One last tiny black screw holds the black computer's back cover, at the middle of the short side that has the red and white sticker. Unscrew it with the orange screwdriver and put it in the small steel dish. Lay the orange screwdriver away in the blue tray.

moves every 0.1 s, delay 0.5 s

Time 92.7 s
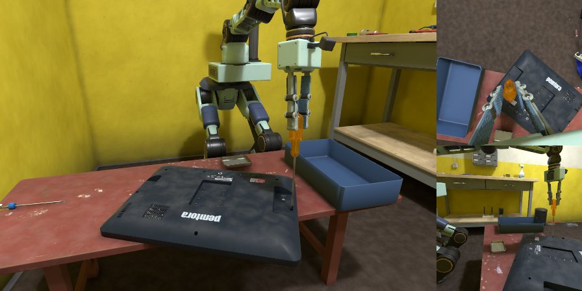C521 R548545410502599485424492436031e538470508

R502503502500481503500
R502503504500466505500
R502503506499452508500
R502503507499445509500
R500503506500444509500
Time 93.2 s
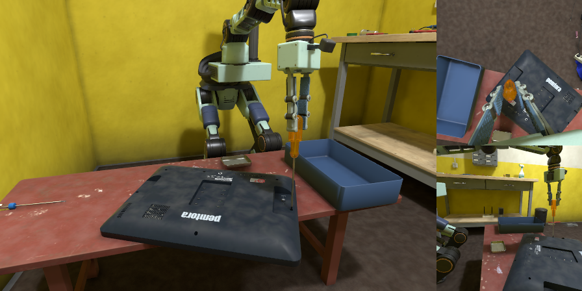C521 R548546410502599485427491433031e538470508

R499503506500445509500
R497503507500445509500
R496503506500445509500
R495503505500445509500
R495503505500445509500
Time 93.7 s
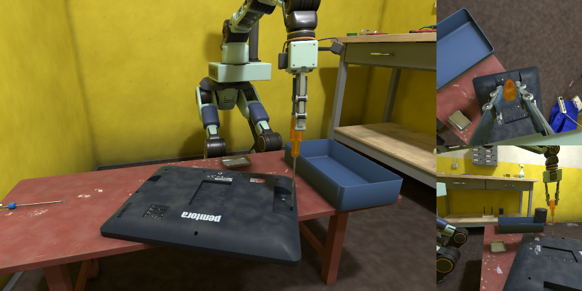C521 R550546412502599484497484401031e539463510

R494503503500446509500
R493503502500444510500
R493503501500445510500
R493503499500445510500
R493502498500445509500
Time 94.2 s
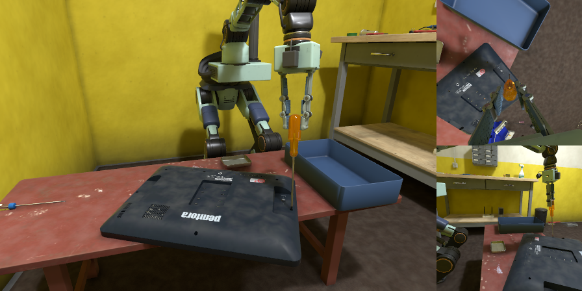C521 R548546415503599484586489450031e536457511

R493502496499445509500
R495502495499445509500
R497502495499446509500
R499502494498446509500
R500502494499446509500
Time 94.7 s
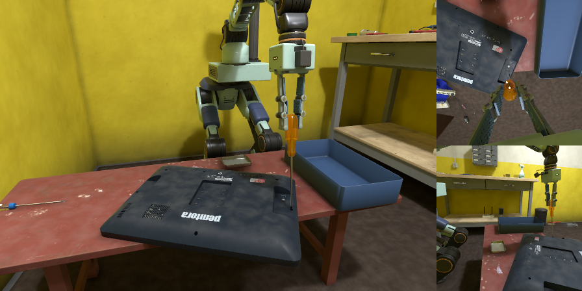C521 R545546416503599485586505550032e530456511

R501502494499445508500
R502502496499445508500
R503502497499445508500
R504502497499445508500
R504502498499448508500
